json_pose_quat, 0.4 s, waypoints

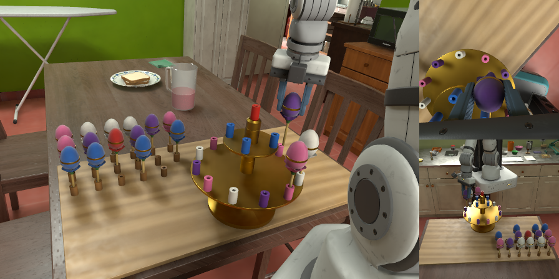R 351 -324 265, 4 -10 -99, -94 -35 0, 39. Base. Camera 77 297 535, 55 -68 -49, -75 -66 7
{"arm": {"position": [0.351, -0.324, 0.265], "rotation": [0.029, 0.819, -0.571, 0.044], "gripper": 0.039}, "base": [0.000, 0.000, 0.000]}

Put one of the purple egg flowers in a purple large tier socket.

{"arm": {"position": [0.312, -0.324, 0.261], "rotation": [0.030, 0.819, -0.572, 0.042], "gripper": 0.034}}
